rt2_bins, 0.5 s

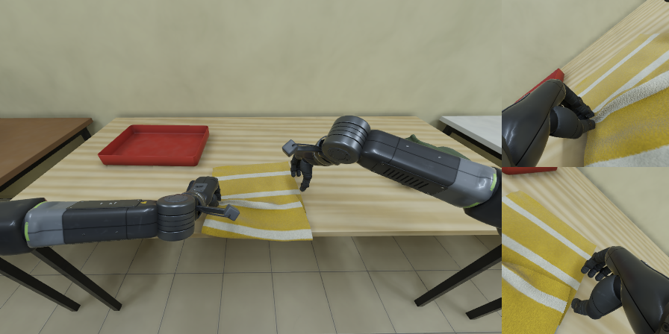R 590 -143 87, -1 5 -100, 99 14 0, 47, tips 15 16 125, 21 78 126, 4 79 126, -13 79 122, -27 81 109. L 565 104 28, 37 -8 -93, -93 6 -37, 0, tips 15 -37 126, 21 -52 126, 4 -51 127, -13 -47 122, -27 -49 110. Base. Head 0 29. Camera 173 0 469, 78 0 -62, 0 -100 0

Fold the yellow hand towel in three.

0 128 128 128 128 128 128 129 128 128 128 128 128 128 128 128 128 128 128 128 128 128 128 126 128 128 128 132 128 255 128 128 128 128 128 128 128 128 128 128 128 128 128 128 128 128 128 128 128 128
